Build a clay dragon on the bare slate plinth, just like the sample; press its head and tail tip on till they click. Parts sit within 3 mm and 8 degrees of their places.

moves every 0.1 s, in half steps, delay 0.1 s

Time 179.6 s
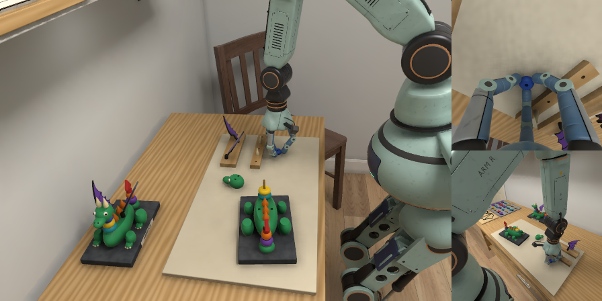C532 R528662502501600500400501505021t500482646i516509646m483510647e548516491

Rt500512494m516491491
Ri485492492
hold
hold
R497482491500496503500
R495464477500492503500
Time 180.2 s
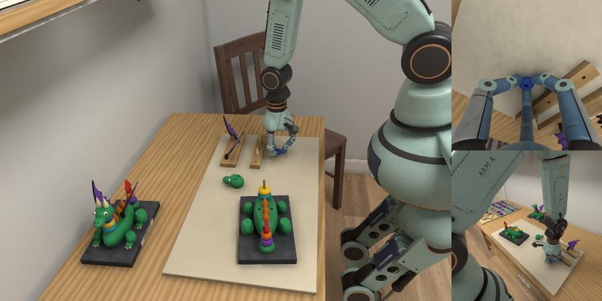C532 R528660502500600500400500504020t500482646i515508646m484509646e549514490

R491452450499482501500
R484446426499470501500
R479444409497462500500
R478444399497456500500
R478448394497452500500
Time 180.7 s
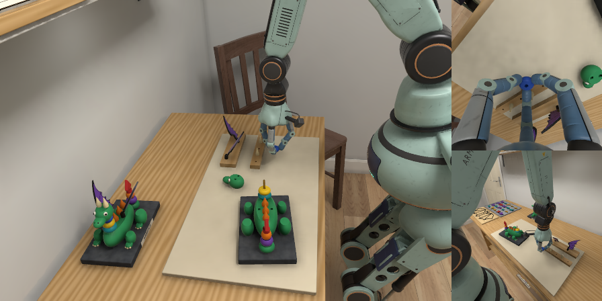C532 R524646481499600499403499475020t500482646i515508646m484509646e557503476

R476452392497450497500
R475454391499450499500
R476456389499450499500
R476462389500452500500
R475466388501454501500
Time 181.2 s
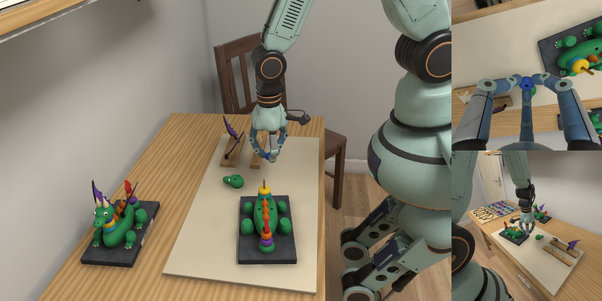C532 R518633451500600500425500434020t500482646i515508646m484509646e564498461

R478474399500462503500
R482484415499470501500
R487498440499480499500
R492508463499488499500
R496508484499494499500
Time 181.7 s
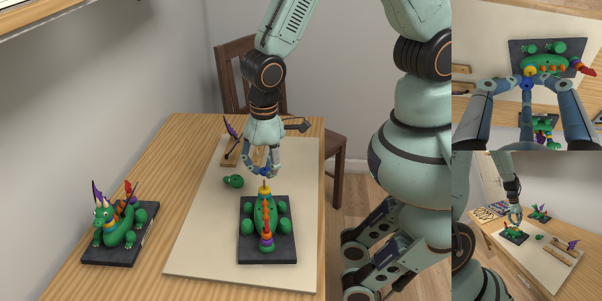C532 R513630431500600500444500417020t500482646i515508646m484509646e563500453

R499504496
hold
hold
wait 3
R500504500500500503500
R500508500
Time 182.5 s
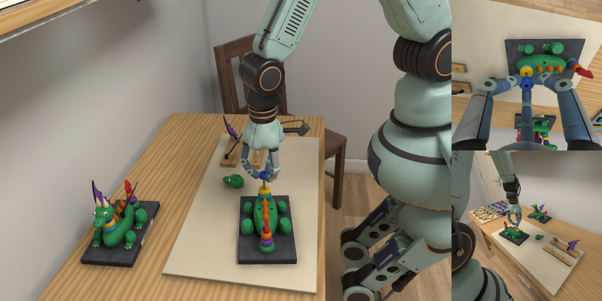C532 R513631431499600500444500417020t500482646i515508646m484509646e562500453

R500510500501500501500
R500510500
R500508500
R500506500
R500504500
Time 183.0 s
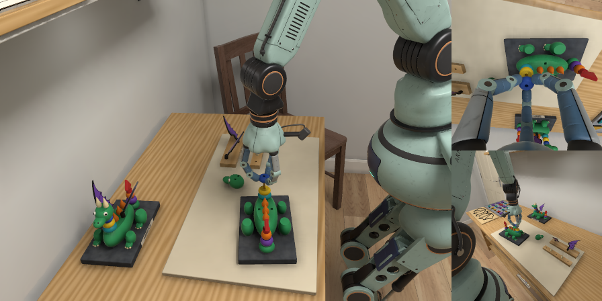C532 R513633431499600501444500417020t500482646i515508646m484509646e561501452

hold
hold
R500514500
R499526501
R499526501
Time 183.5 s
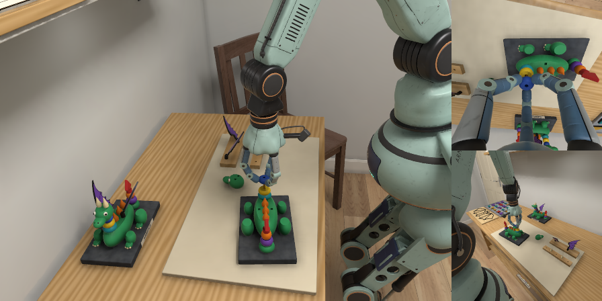C532 R513636431499600501444500417020t500482646i515508646m484509646e559503451

R500518500
R501510499t500511495i485493492m516490491
R500504500
hold
hold
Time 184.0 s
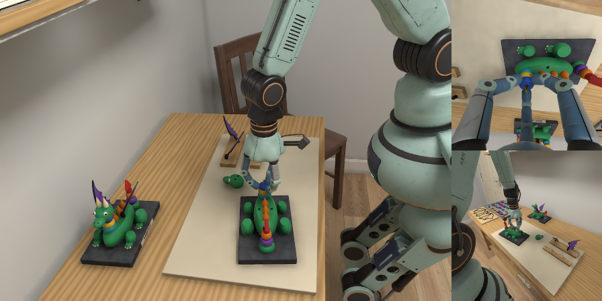C532 R513639431499600501444500417020t500482646i515509646m483509646e557504451

Rt500508496i489494494m513493493
Rt500503499i496498498m504497498
Rt500499500i501501500m499500500
Rt500497500i503502500m497502500
Rt500496500i503502500m497502500
hold
Rt500498500i503501500
Rt500498500i502501500m499501500
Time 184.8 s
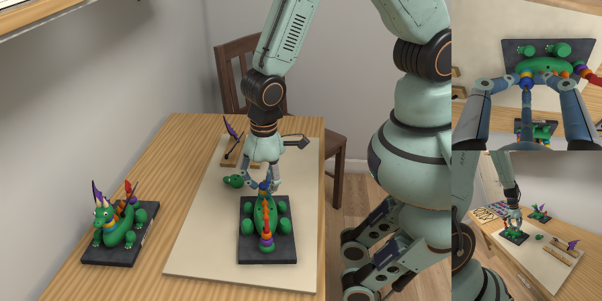C532 R513639431499600501444500417031t500477646i520511646m479512647e557504451

R500498500i502501500
R500486500
R500472497500504500500
R500452486501518501500
R498440469503534503500
R495442443503554503500
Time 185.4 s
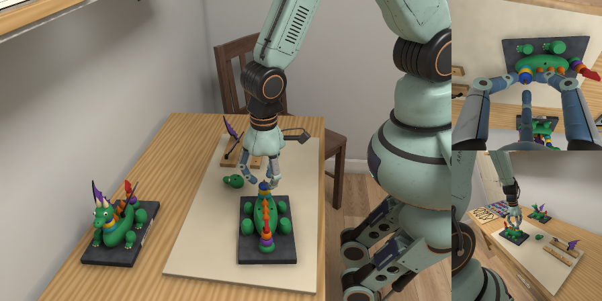C532 R513631429498600502437500423032t500476646i521512646m479512647e563500451

R493454421503568503500
R493472407504574504500
R493492404503576506500
R493516412503570506500
R494534431501556504500
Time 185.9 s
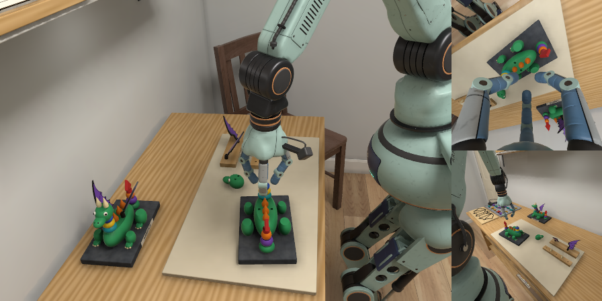C532 R511623406496600507403498477032t500476646i521512646m479512647e563503439

R496540456499538504500
R499536479499522504500
R500522494500510503500
R500508500
hold
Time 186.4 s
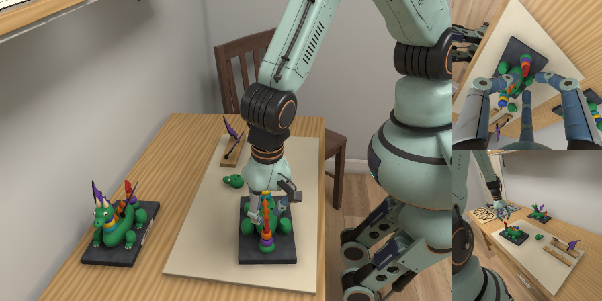C532 R510631398495599509400495502033t500476646i521512646m479512647e559508433

hold
hold
R500522500499502499500
R499542501
R499546501497500500500
R500536500
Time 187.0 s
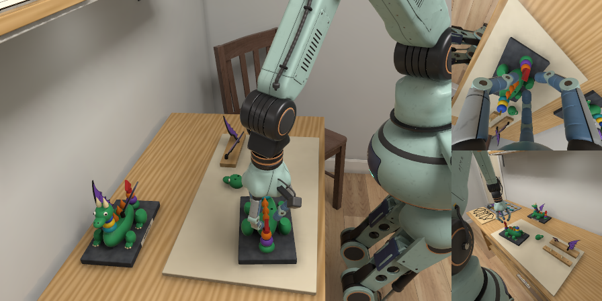C532 R510637398496600508400496503033t500476646i521512646m479512647e556511432

R501520501500500500500
hold
hold
R500500500
Rt500504500i497498500m504498500
hold
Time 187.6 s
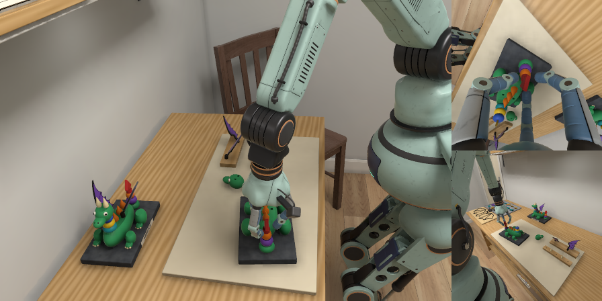C532 R510641398496600508400496503029t500478646i520511646m480511647e555513431

Rt500504500i496498500m504498500
Rt500504500i496498500m504497500
Rt500504500m504497500
Rt500504500i496498500m504497500
Rt500504500i496498500m505498500
